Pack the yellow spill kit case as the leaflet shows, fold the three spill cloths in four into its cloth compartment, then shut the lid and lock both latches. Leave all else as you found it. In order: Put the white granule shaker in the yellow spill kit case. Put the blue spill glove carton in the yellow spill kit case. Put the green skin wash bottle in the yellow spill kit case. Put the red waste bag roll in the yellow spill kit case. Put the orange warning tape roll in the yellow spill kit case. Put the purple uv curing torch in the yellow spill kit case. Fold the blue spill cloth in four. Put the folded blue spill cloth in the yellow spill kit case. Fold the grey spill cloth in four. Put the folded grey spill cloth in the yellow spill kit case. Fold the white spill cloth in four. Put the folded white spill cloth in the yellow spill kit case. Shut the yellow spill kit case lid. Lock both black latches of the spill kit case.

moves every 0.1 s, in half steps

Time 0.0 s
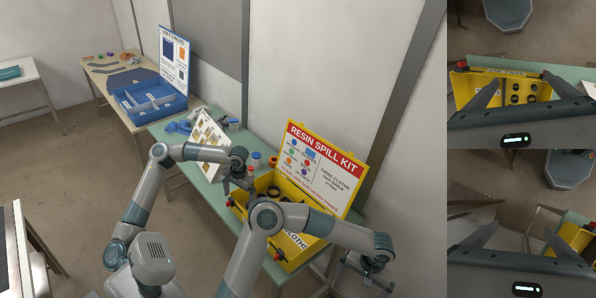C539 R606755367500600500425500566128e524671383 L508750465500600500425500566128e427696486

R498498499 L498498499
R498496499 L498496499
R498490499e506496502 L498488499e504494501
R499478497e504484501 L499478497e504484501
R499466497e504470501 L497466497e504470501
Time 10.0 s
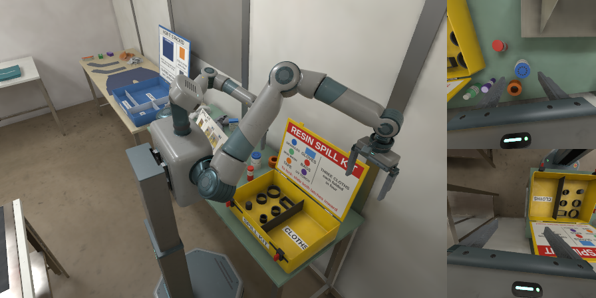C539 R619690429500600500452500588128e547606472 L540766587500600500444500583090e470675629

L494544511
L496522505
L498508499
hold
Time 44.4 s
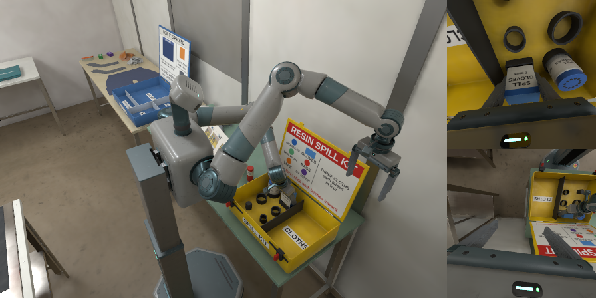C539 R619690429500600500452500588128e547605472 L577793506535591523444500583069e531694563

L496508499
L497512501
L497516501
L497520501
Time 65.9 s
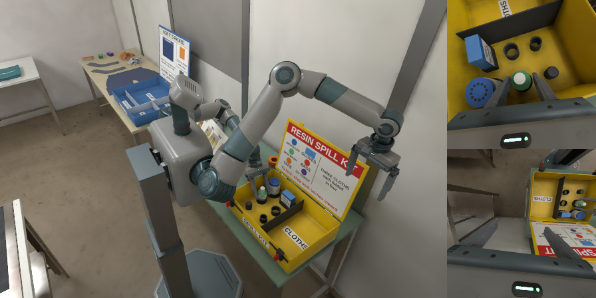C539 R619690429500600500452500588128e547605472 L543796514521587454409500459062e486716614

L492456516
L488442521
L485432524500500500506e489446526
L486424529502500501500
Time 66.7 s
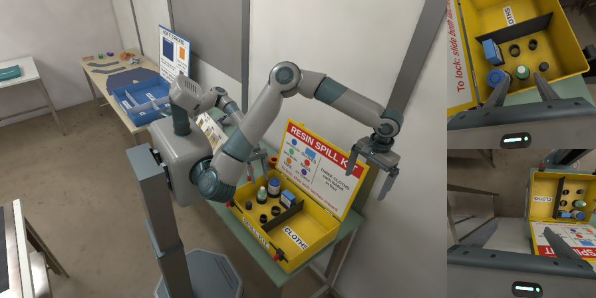C539 R619690429500600500452500588128e547606472 L539774524519590460409501458068e483698621

L473426573538500518500e524394498
L470448587538500519500e513410498
L468470603538500519500e501426504
L466494615536500517500e483448511
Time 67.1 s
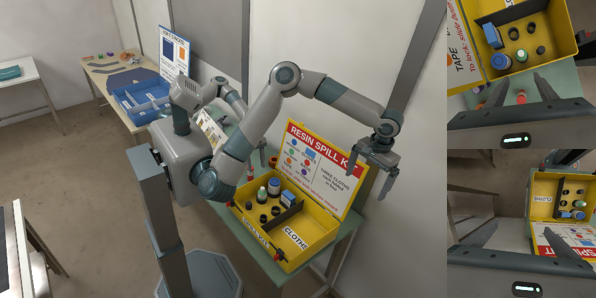C539 R619690429500600500452500588128e547605472 L535765537510597480409500458068e485683622

L467510620535500516500
L470528606530500512500
L478540583524500510500
L485550550516500508500
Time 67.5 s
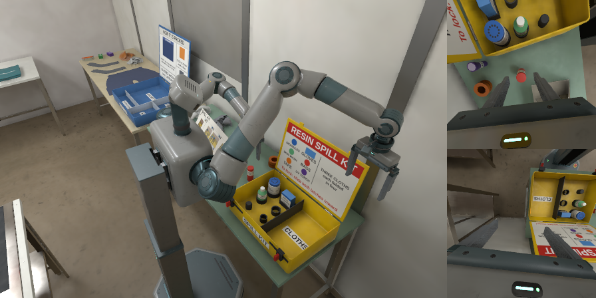C539 R619690429500600500452500588128e547605472 L530768555502600496409500458068e481679624

L491552525
L497542508
L498530499
hold
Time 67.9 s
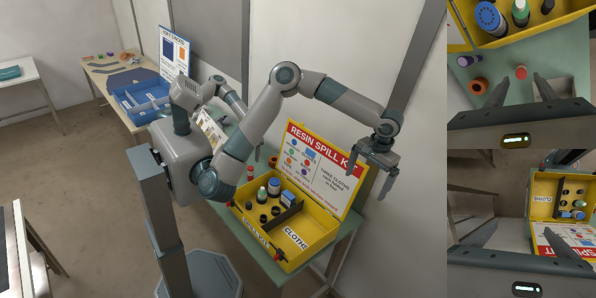C539 R619690429500600500452500588128e547605472 L529776559499600500409500458068e482684624

hold
hold
hold
L498504499
L500512500
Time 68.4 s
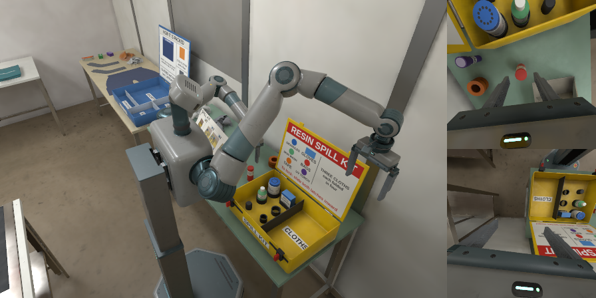C539 R619690429500600500452500588128e547605472 L529777558500600500409500458068e482684624

L498528499
L498540499e503522499
L499556497e506534496
L499564497499500497500e504536495
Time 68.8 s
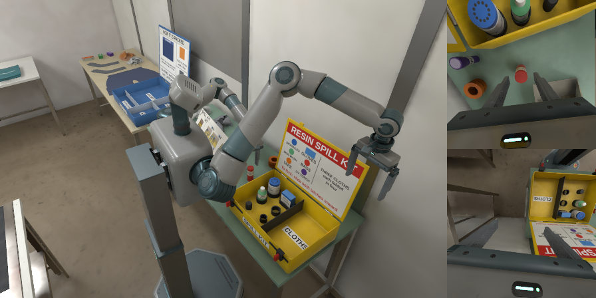C539 R619690429500600500452500588128e547605472 L529783558500600500409500458068e483688623

L499564497e505540493
L498558499e502538494
L498544499
L498530499
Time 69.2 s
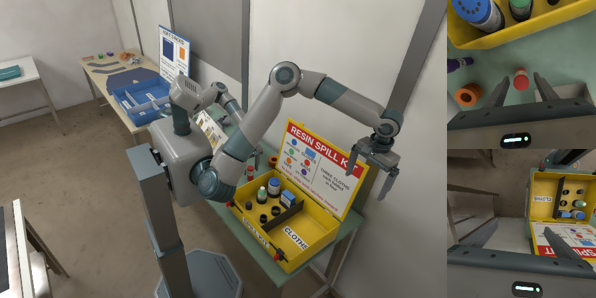C539 R619690429500600500452500588128e547606472 L529793558500600500409500458068e483694622

hold
hold
hold
hold
L499498497500500500496
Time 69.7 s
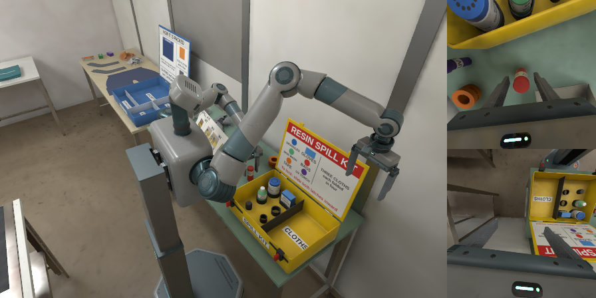C539 R619690429500600500452500588128e547606472 L530795558501600500409501458068e483695622

hold
L498498499500500500496
hold
L498500499500500500496
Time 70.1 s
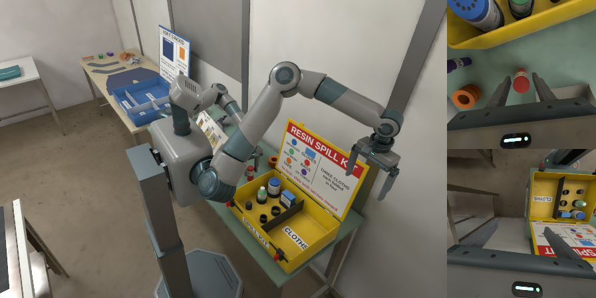C539 R619690429500600500452500588128e547606472 L530795558501600500409500458060e483695622

hold
L499500497500500500496
hold
L496498499500500500496
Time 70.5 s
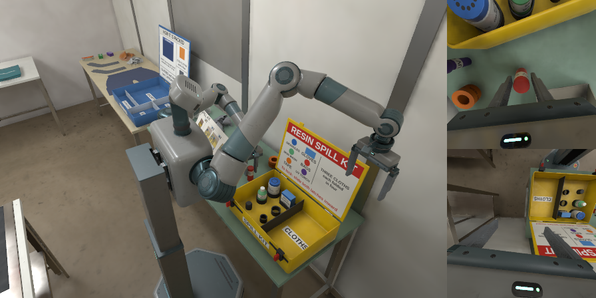C539 R619690429500600500452500588128e547606472 L530795558501600500409500458052e483695622

hold
L498498499500500500496
hold
L499498497500500500496
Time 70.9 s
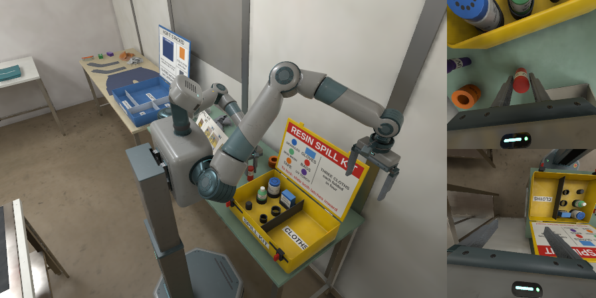C539 R619690429500600500452500588128e547606472 L530795558500600500409500458044e483695622

hold
L498498499500502500496
L498498499
L498498499500500500496
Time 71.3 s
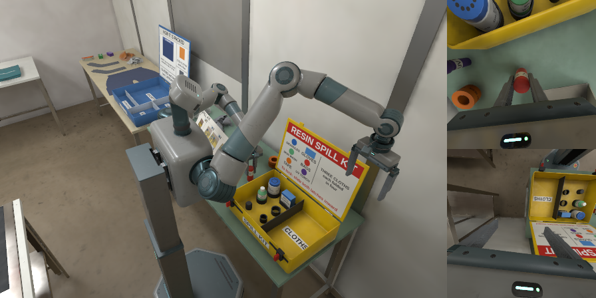C539 R619690429500600500452500588128e547606472 L530795558500600500409500459038e483695622

hold
hold
hold
L499488497
L499476497
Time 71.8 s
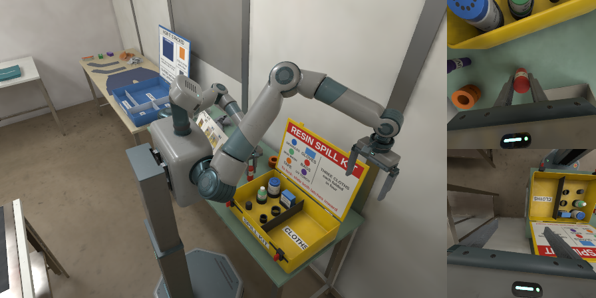C539 R619690429500600500452500588128e547606472 L529795558500600499409500459038e483695622

L499452496
L498430495
L498406493
L496390492e501430503
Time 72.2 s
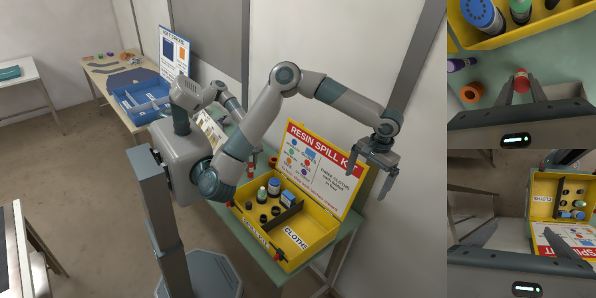C539 R619690429500600500452500588128e547606472 L529785558501600499409500459038e482690623

L499380491502500501500
L498376489
L503380478
L511390463
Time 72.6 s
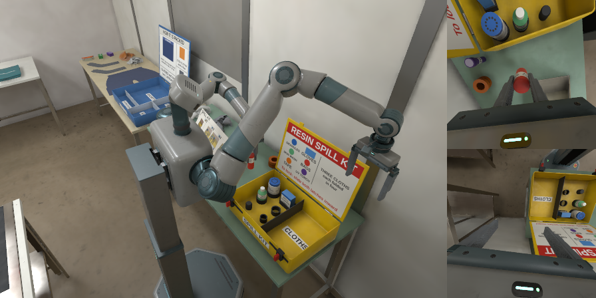C539 R619690429500600500452500588128e547605472 L530766556501600500409501458038e482677623

L524414436e553444463
L534442414e579460443
L542468396e594474429
L547482387
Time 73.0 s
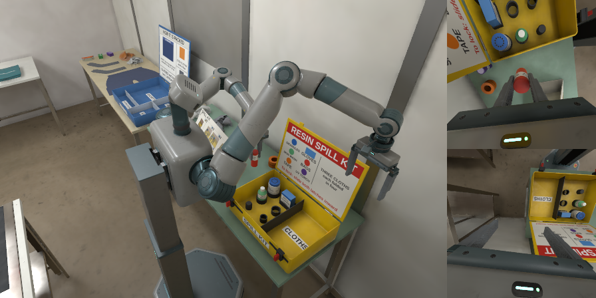C539 R619690429500600500452500588128e547605472 L535754544500600500409500459038e493669616

L548490385
L548492385
L547494387
L547494387
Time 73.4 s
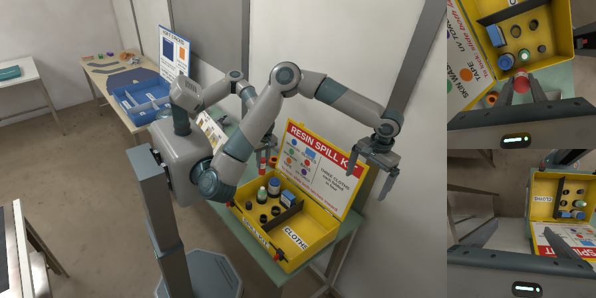C539 R619690429500600500452500588128e547606472 L543753526500600501409500459038e509669601

L547494387
L547496387e568500403
L547502389
L545512395
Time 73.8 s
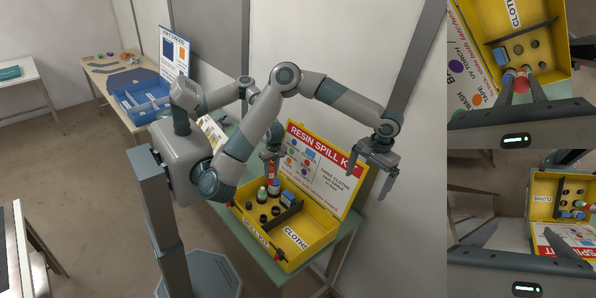C539 R619690429500600500452500588128e547606472 L552753507500600501409500458038e521669584

L536534413
L527554435
L515570463
L508580482
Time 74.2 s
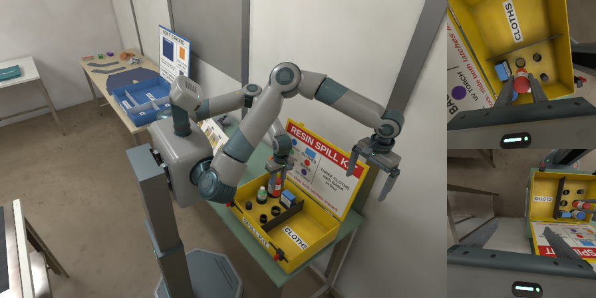C539 R619690428500600500452500588128e547606472 L557760495500600501409500459038e528675572

L505582491
L502584494
L500576494
L499568496
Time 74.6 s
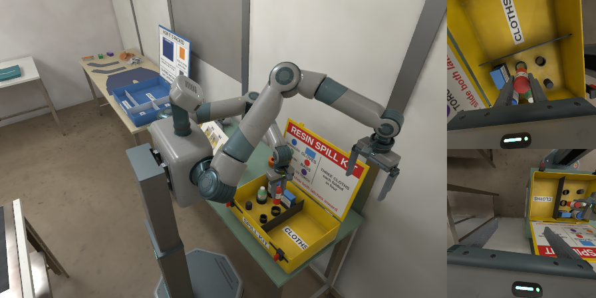C539 R619690429500600500452500588128e547606472 L558774493500600500409500459038e529684570

L499550497
L499532497
L498516499
hold
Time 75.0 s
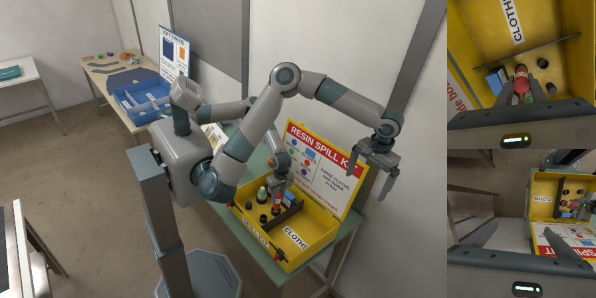C539 R619690428500600500452500588128e547606472 L559781493500600500409500459038e529689568

hold
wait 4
L497498503
hold
hold
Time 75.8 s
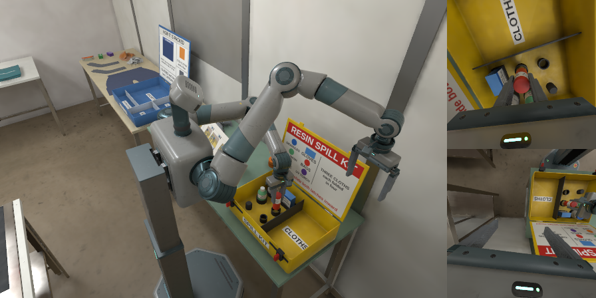C539 R619690428500600500452500588128e547606472 L559782493500600500409500459038e529689569

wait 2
L497500501
L498504499
L498510499
L498514499
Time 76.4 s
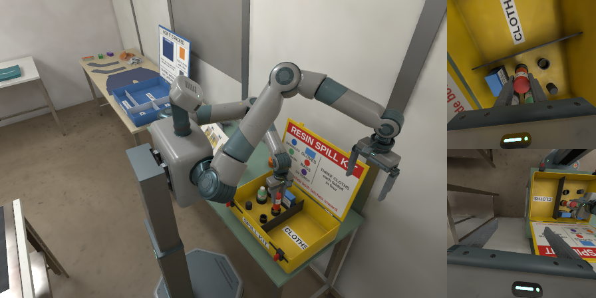C539 R619690428500600500452500588128e547606472 L559783493500600500409500459038e529690568

L497520501
L496522501
L496524501
L497524501
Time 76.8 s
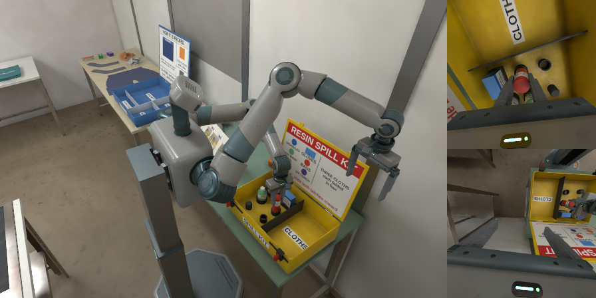C539 R619690428500600500452500588128e547606472 L559787493500600500409500459038e529692568

L497524501
L498524499
L498522499
L498520499
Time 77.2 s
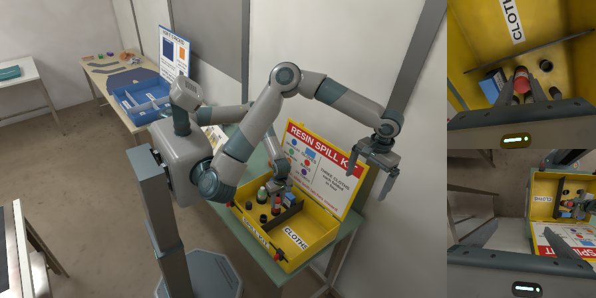C539 R619690428500600500452500588128e547606472 L559791493500600500409500459038e529695567

L497516501
L497510501
L497506503
hold
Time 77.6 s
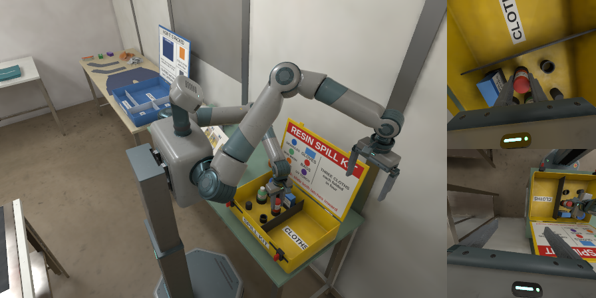C539 R619690428500600500452500588128e547606472 L559793493500600500409500459038e529697567

hold
L497500501500500500517
hold
hold
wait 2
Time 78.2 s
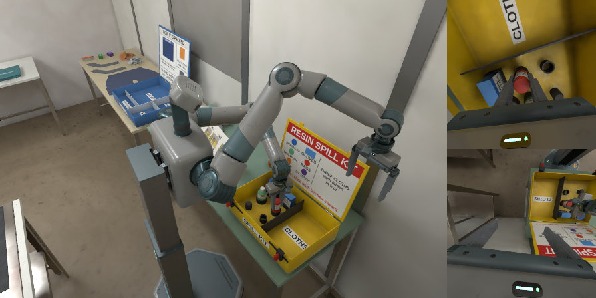C539 R619690428500600500452500588128e547606472 L559793493500600500409500459038e529697567

hold
hold
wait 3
L496490501
L496480501
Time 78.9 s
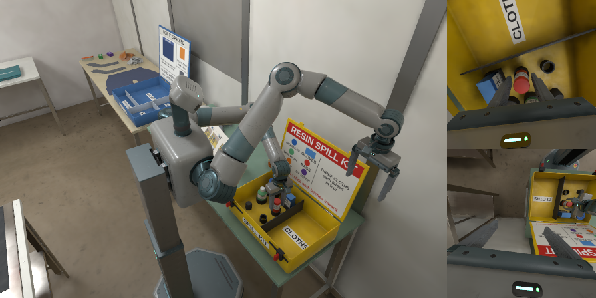C539 R619690428500600500452500588128e547606472 L559793493500600500409500459055e529697567

L495460502
L494442504
L494422504e500448513
L494408504e499438515
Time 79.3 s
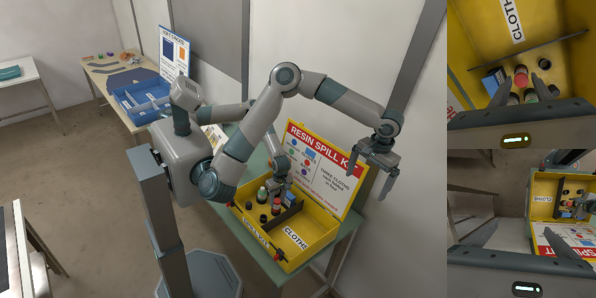C539 R619690428500600500452500588128e547606472 L558785493500600500409500459055e529692569

L493402508e499430515
Re506510500 L490402518500500500540e494436523
L484412541500502500540
L479426567500504500540
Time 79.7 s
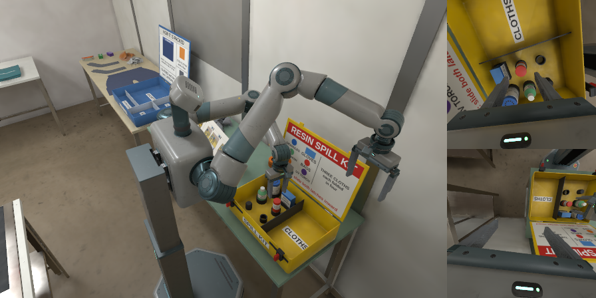C539 R619690428500600500452500588128e547606472 L557769496501600500409501459087e528680573

L472454592500508500513
L469474608499508502500
L468488616499510502500
L468492618501508503500
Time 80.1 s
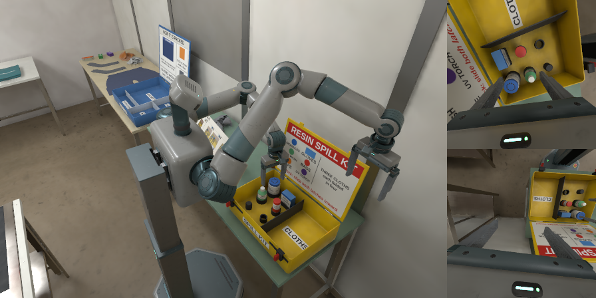C539 R619690429500600500452500588128e547605472 L553764512500600500407500463100e520676588

L468494618502508501500
L468494618502508501500e426490593
L468494618500510500500e421488589
L468494618500510500500
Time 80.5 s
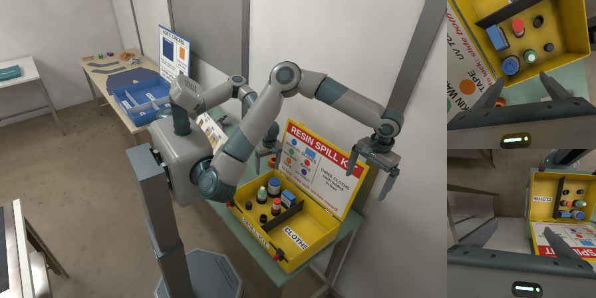C539 R619690428500600500452500588128e547605472 L548763531500600500405500468100e508674603

L468494618500510500500
L470494619502508501500
L480498620502508501500
L493504618502508501500
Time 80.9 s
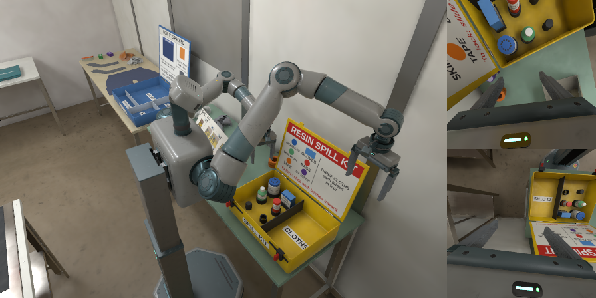C539 R619690429500600500452500588128e547606472 L544762551500600500404500473100e493674616

L519514610500508500500e447506537
L543522602500508500500e469512521
L563528594500508500500
L574530587502508501500
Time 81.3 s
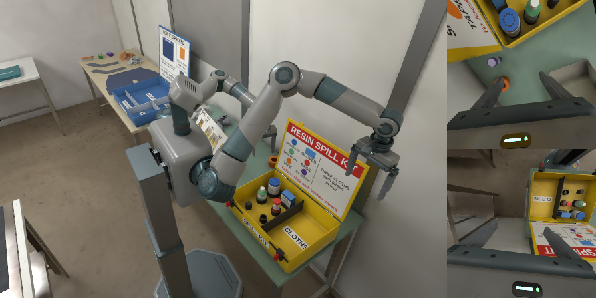C539 R619690429500600500452500588128e547606472 L549765569500600499403500477100e486675621

L579532584
L579532582503506499500
L577538582501506498500
L573542576501508498500
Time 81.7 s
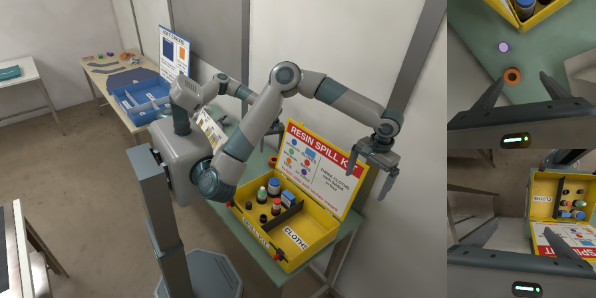C539 R619690429500600500452500588128e547606472 L562771583499600499402499481100e489680620

L554554557
L534564535
L514568513
L505562504
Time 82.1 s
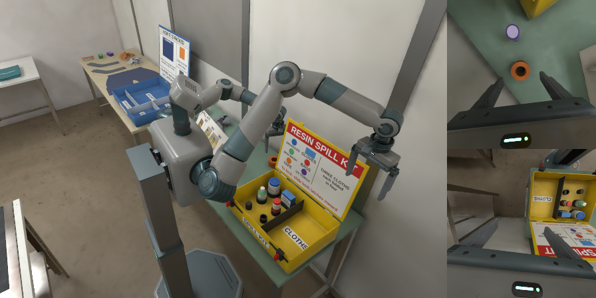C539 R619690429500600500452500588128e547606472 L569781591499600499401499483100e492687617

L501546498
L499530497e507516492
Le509506493
hold
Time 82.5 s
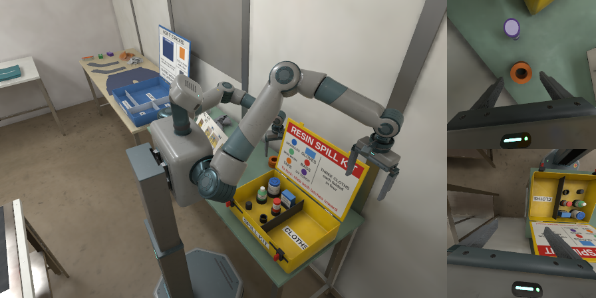C539 R619690429500600500452500588128e547605472 L569788591500600500401500483100e493690616

L499500497
hold
hold
L498498499
hold
hold
L499498497
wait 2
L498504499
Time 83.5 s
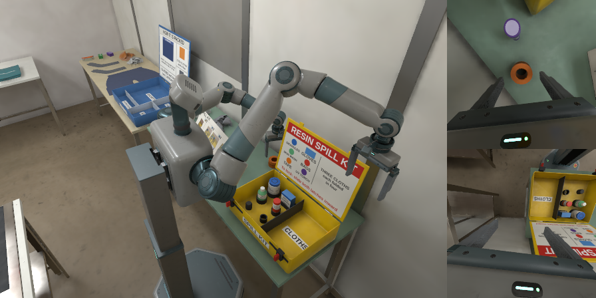C539 R619690429500600500452500588128e547605472 L570788591500600500401500483100e494690616

L498512499
L498526499
L498540499
L497554501
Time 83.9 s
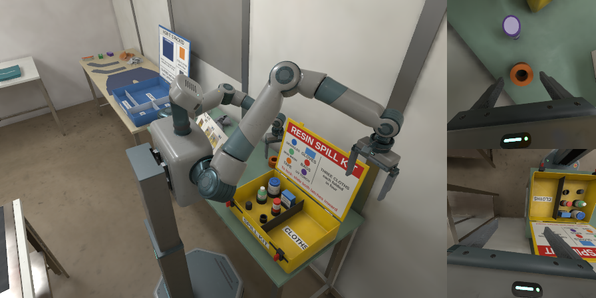C539 R619690429500600500452500588128e547605472 L570793591500600500401500483100e494692615

L497564501
L498562499501500498500
L500558500
L500542500
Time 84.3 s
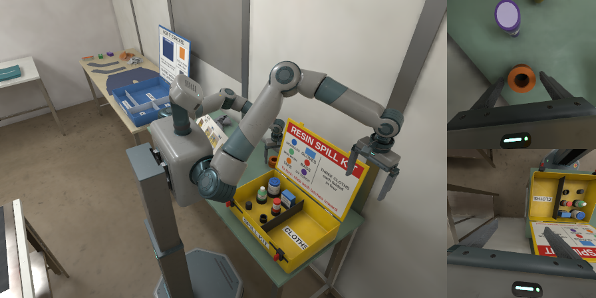C539 R619690429500600500452500588128e547605472 L570803591500600500401500483100e495699613

L498530499
hold
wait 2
L498498499
hold
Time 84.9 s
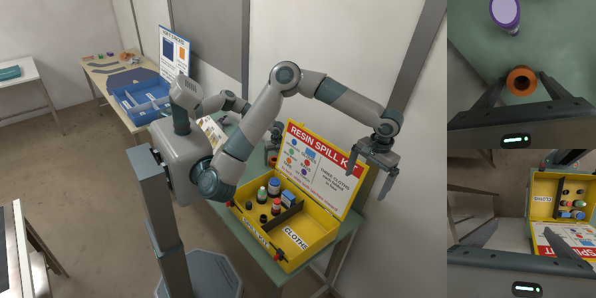C539 R619690429500600500452500588128e547605472 L570806591500600500401500483100e495701612

hold
L498498499500500500496
hold
hold
L498498499500500500496
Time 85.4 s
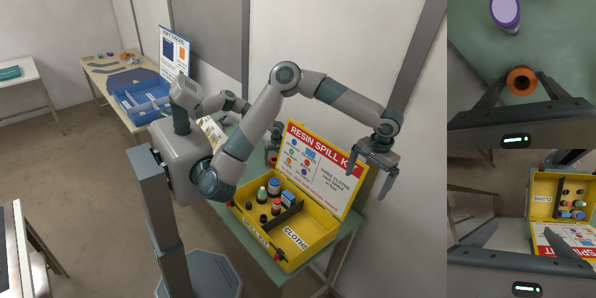C539 R619690429500600500452500588128e547605472 L570806591500600500401500484092e495701612

hold
L499498497500500500496
hold
L499498497500500500496
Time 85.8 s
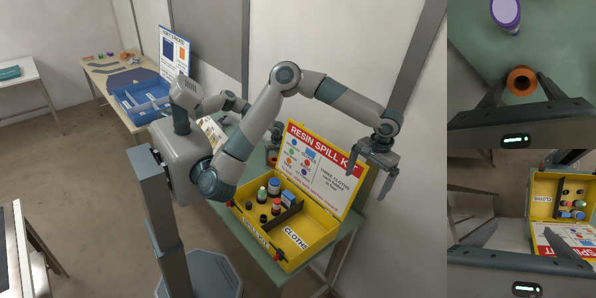C539 R619690429500600500452500588128e547605472 L570806591500600500401500484084e496702612

hold
L498498499500500500496
hold
L496498499500500500496
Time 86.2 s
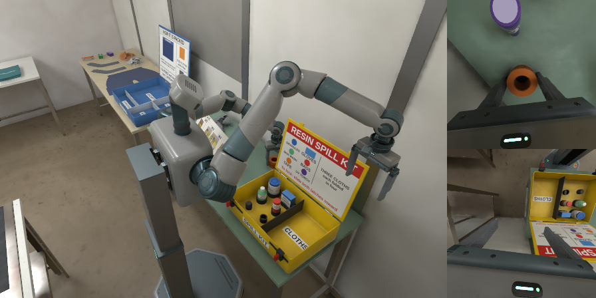C539 R619690429500600500452500588128e547605472 L570806591500600500401500484076e496702612

hold
L496496499500500500496
L498496499
L498496499500500500496
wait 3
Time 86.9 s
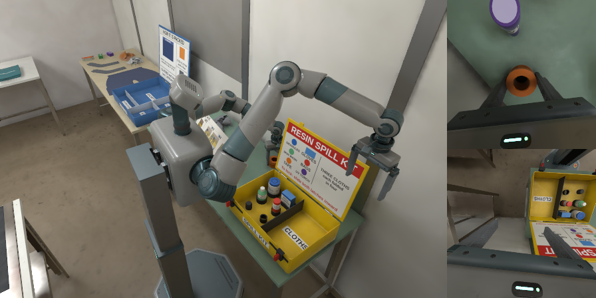C539 R619690429500600500452500588128e547605472 L570806591500600500401500484074e495702612

hold
L498488499
L497474497
L495448496
L492424493
